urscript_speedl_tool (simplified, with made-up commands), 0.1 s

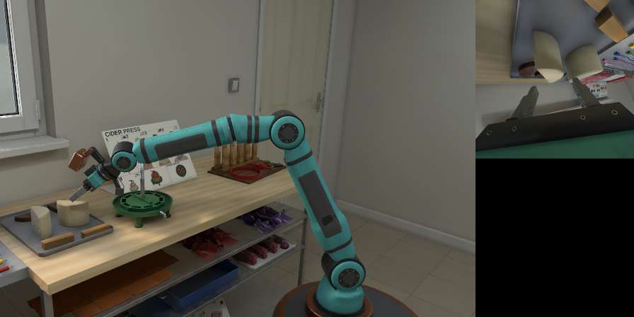R -535 546 1358, -76 64 3, -5 0 -100, 67. Base. Camera 671, 1 28 96, 100 -4 0

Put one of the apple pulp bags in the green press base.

speedl(in_tool([0.021, 0.000, 0.013, 0.00, 0.00, 0.00]), a=5)
rq_move(99)
set_base([0.000, 0.000, 0.00])
